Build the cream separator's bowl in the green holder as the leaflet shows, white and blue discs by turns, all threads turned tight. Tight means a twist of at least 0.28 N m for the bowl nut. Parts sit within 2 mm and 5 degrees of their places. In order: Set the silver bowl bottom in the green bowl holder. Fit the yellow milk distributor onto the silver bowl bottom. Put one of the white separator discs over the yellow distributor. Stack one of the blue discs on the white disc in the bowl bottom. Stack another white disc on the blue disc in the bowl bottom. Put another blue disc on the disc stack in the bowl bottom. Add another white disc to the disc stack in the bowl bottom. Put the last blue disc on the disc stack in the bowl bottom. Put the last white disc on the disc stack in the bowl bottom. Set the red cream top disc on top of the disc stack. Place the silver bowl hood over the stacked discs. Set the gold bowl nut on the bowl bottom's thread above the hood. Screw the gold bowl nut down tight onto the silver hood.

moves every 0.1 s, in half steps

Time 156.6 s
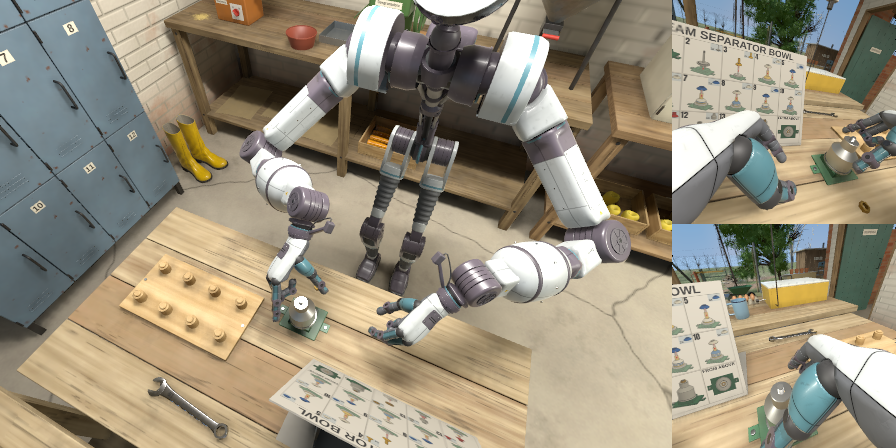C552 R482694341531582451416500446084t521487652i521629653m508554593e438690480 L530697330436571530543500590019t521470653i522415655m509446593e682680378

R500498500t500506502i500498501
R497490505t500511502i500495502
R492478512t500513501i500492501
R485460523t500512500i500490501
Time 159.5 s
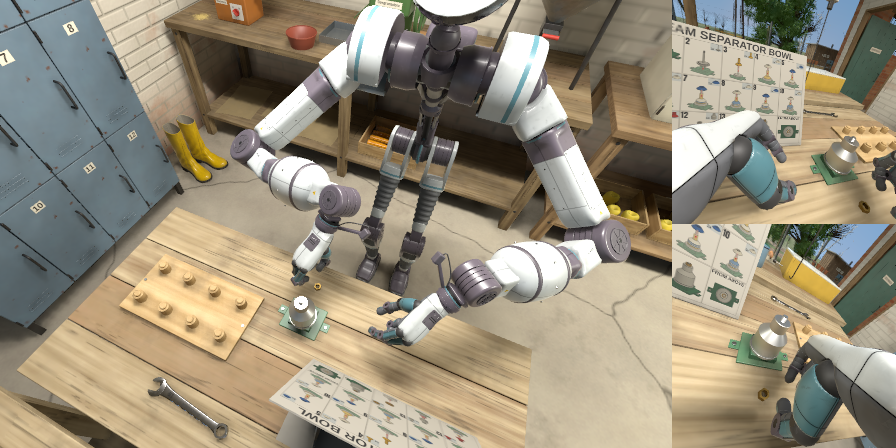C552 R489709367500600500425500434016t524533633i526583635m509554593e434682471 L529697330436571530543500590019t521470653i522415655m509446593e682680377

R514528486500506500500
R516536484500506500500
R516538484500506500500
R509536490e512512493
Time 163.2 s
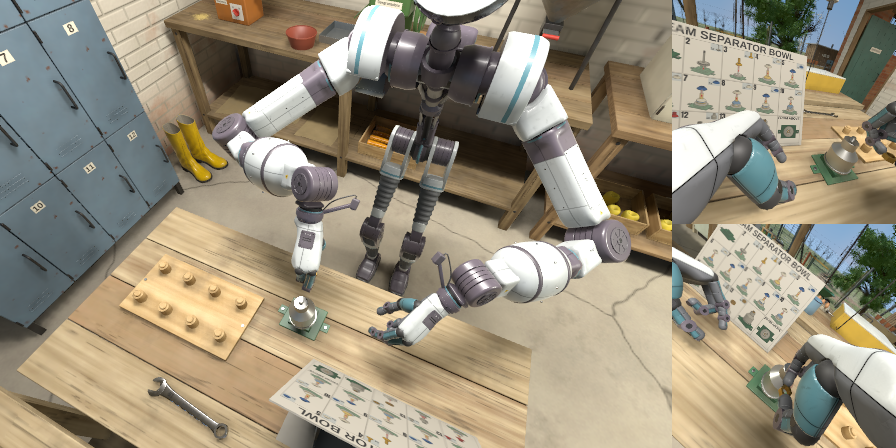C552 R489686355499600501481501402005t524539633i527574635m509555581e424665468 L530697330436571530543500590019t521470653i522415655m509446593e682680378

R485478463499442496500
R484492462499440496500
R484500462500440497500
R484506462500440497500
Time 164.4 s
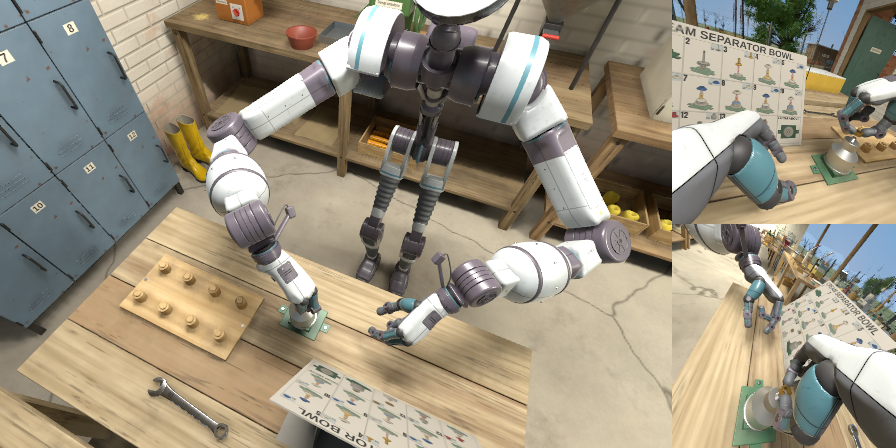C552 R483688338500600500567500426005t524539633i527574635m509555581e424658459 L529697330436571530543500590019t521470653i522415655m509446593e682680378

Rt502503499i500496499
hold
hold
R500504500
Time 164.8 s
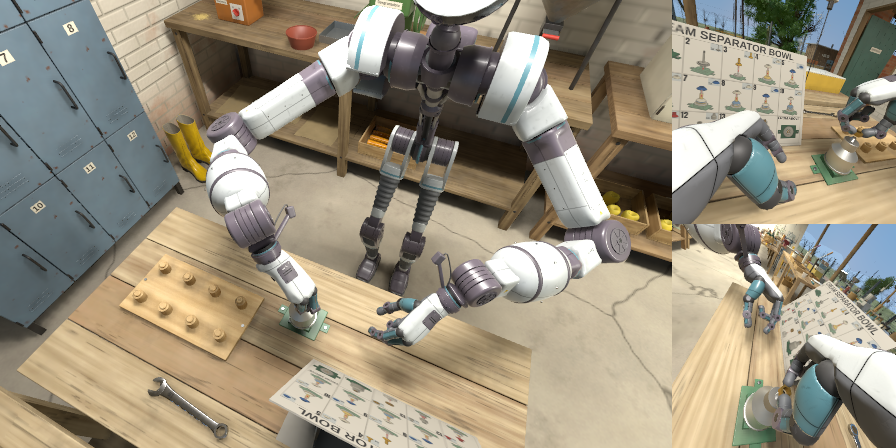C552 R483688338500600500567500426005t525539633i527574635m509555581e424658459 L529697330436571530543500590019t521470653i522415655m509446593e682680378

R500506500
R501510502
R503512500
R501512502
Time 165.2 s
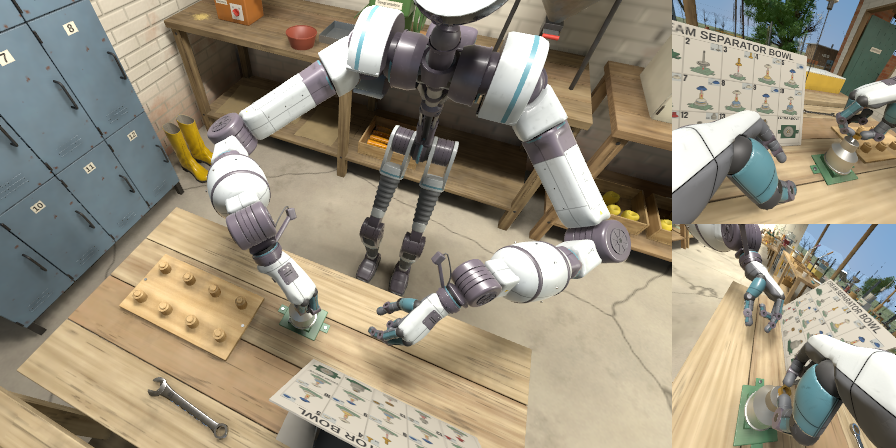C552 R483690338500600500567500425005t525539633i527574635m509555581e424659460 L529697330436571530543500590019t521470653i522415655m509446593e682680378

R500508500
hold
R500502500
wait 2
R500504500
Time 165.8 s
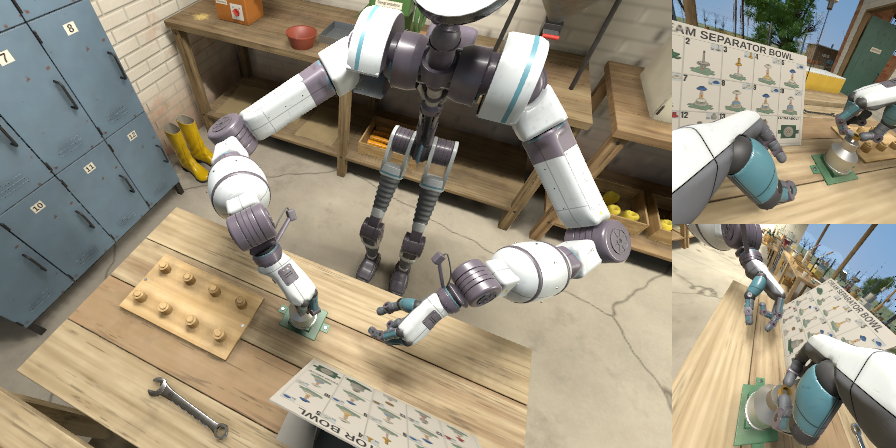C552 R483691338500600500567500425005t525539633i527574635m509555581e424659460 L529697330436571530543500590019t521470653i522415655m509446593e682680378

R500506500500502500500
R500504500500512500500
R498502501500528500500
R498502501500552500500
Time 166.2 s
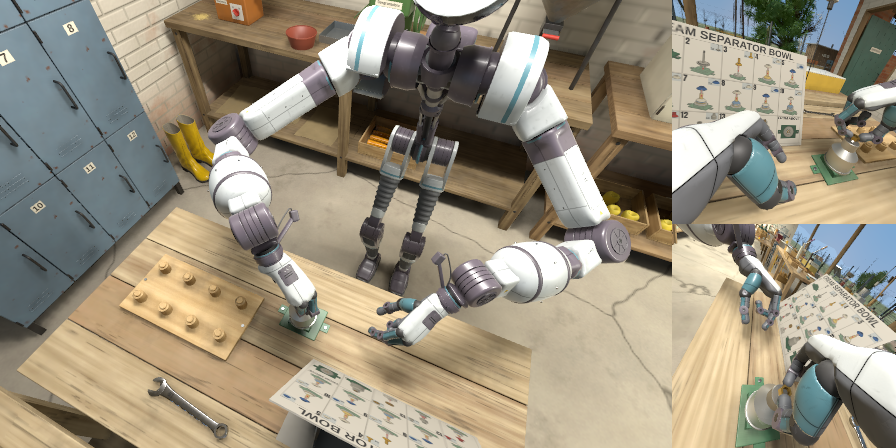C552 R483692338500600500560500420005t525539633i527574635m509555581e424660461 L529697330436571530543500590019t521470653i522415655m509446593e682680378

R498502501501570502500
R498502504500584503500t499503500e510528512
R498502504500592503500
R498502504498600504500
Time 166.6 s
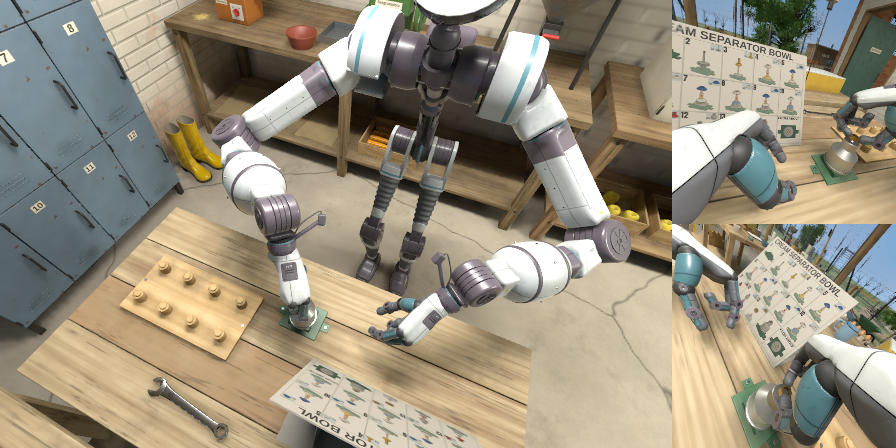C552 R482691339501600501510501400006t524539633i527574635m509555581e425664463 L530697330436571530543500590019t521470653i522415655m509446593e682680378

R500502503498606504500
R500502503498610504500
R501502504500610503500
R503502503501590504500
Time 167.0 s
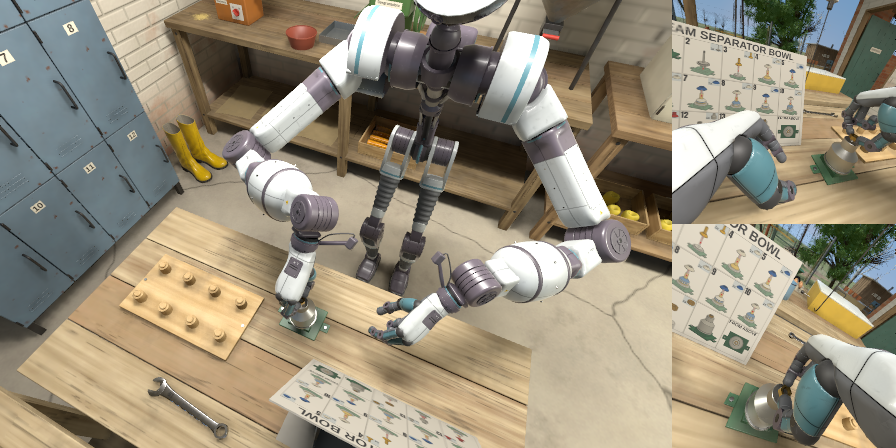C552 R482691339502600500440501420006t524539634i527574635m509555581e435673453 L530697330436571530543500590019t521470653i522415655m509446593e682680378

R501502502502560506500e541516446
R501502502502540506500
R500502503501532504500e518500469
R503502500501530502500e503478469
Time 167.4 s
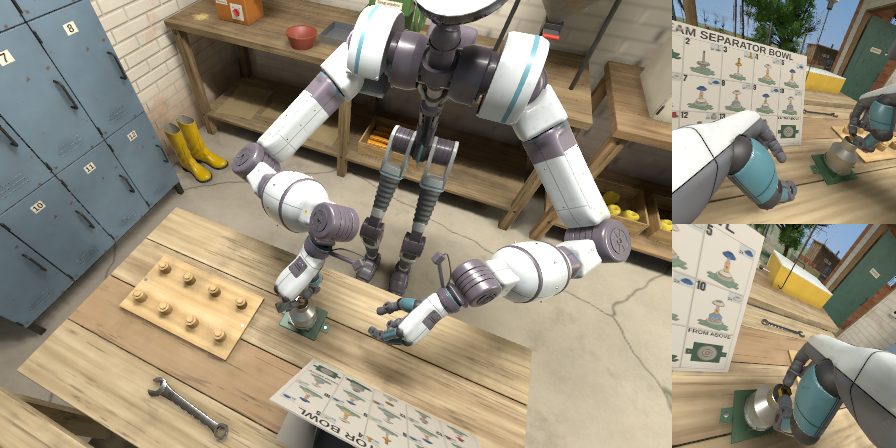C552 R482691340500600500416500445006t524539634i527574635m509555581e441675445 L529697330436571530543500590019t521470653i522415655m509446593e682680378

R503500500501530502500e472426466
R500500500501532502500e455388462
R498498501500536500500e457368458
R500500500500540500500e470368452
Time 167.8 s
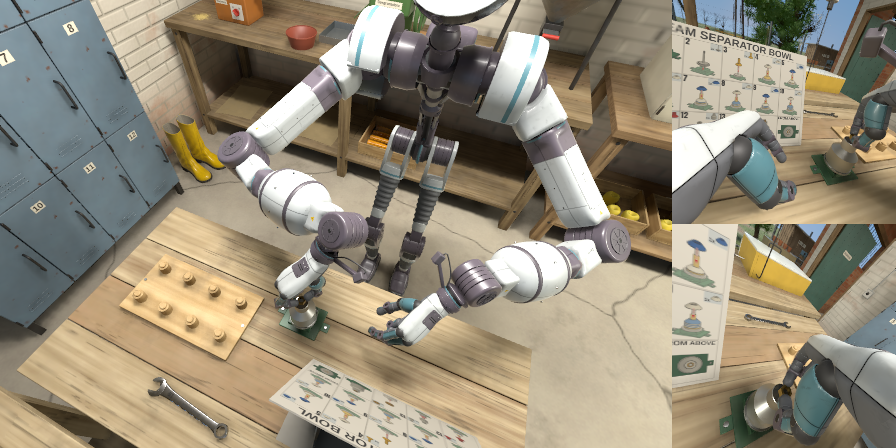C552 R483692340500600500407500462005t524539634i527574635m509555581e435657437 L529697330436571530543500590019t521470653i522415655m509446593e682680378

R500498500500544500500e485374450
R500498500502544499500e498390450
R500498500502544499500e507404455
R500498500502554499500e519406448
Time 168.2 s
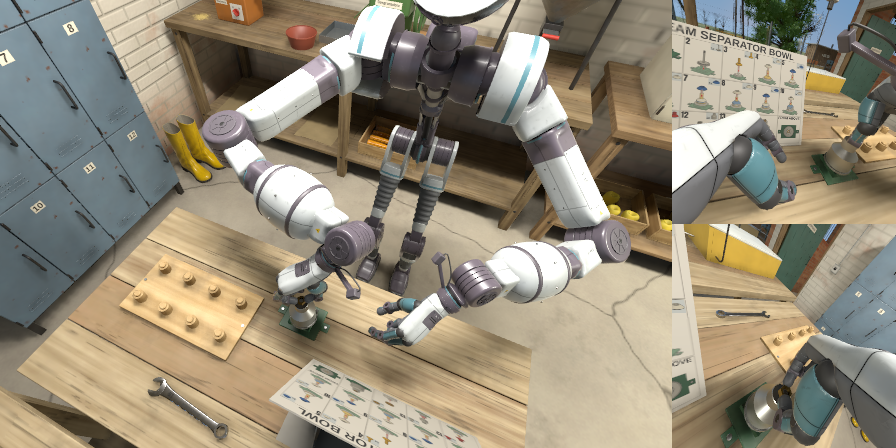C552 R483692340500600500400500491006t524538634i527573635m509555581e434634428 L530697330436571530543500590019t521470653i522415655m509446593e682680378

R502496499500566500500e531404443
R503498500500564500500e532424450
R503496497500550500500e526450465
R502500499502530499500t502504498
